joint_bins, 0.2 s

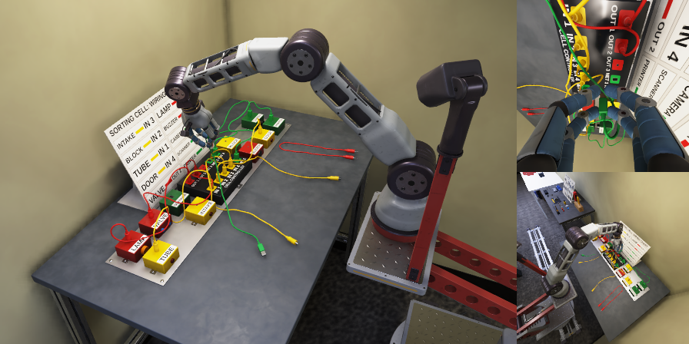R joints -8 41 74 -21 73 10, 949 5 163, -6 -35 -94, 99 7 -9, 4, tips 18 -10 147, 18 10 147, -18 13 147, -18 -12 147. Torso joints 345. Base. Camera 270 1028 930, 35 -72 -60, -91 -42 -2

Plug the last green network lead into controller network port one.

129 138 121 114 123 147 8 128 128 128 128 128 128 128 128 128 128 128 127 128 128 128 128
